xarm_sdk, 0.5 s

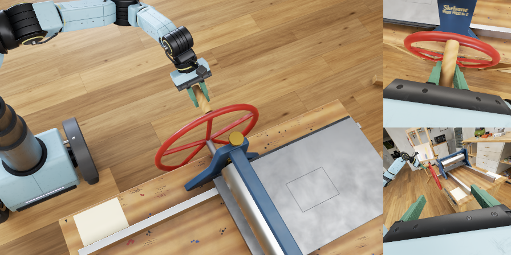R 378 -74 1150, 35 90 -28, 93 -36 -2, 110. L 374 640 1006, 56 16 -81, 0 -98 -19, 27. Camera 898 269 2082, -37 25 -89, 44 90 7
right.set_servo_cartesian([377.8, -74.1, 1150.2, -176.1, -73.6, 64.8])
right.set_gripper_position(850)
left.set_servo_cartesian([374.0, 640.2, 1006.5, -166.9, -33.6, -7.3])
left.set_gripper_position(211)

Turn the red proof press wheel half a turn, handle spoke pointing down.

right.set_servo_cartesian([377.7, -75.2, 1150.0, -176.0, -73.6, 64.8])
left.set_servo_cartesian([373.2, 537.0, 967.9, -168.5, -33.9, -6.4])
left.set_gripper_position(0)
